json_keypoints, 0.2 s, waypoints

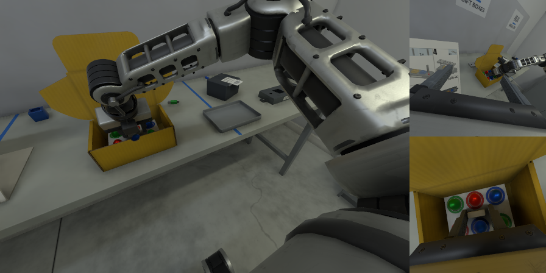R 520 -13 48, 49 0 -87, 0 -100 0, 45. L 373 352 300, 73 -65 -22, -64 -76 13, 110. Base. Head -28 42. Camera 114 -39 336, 66 -35 -67, -47 -88 0
{"right": {"points": [461.6, -12.7, 153.2, 519.9, 19.8, 48.2, 519.9, -45.7, 48.3]}, "left": {"points": [285.8, 430.0, 326.6, 331.3, 302.7, 307.8, 414.5, 401.2, 291.4]}, "base": [0.0, 0.0, 0.000], "head": [-0.489, 0.732]}

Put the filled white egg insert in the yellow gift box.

{"right": {"points": [462.2, -13.3, 152.6, 519.9, 19.8, 47.5, 520.6, -45.7, 47.7]}, "left": {"points": [338.3, 393.9, 332.2, 356.2, 260.0, 312.7, 457.5, 339.4, 294.1]}, "base": [0.1, 0.1, 0.000]}
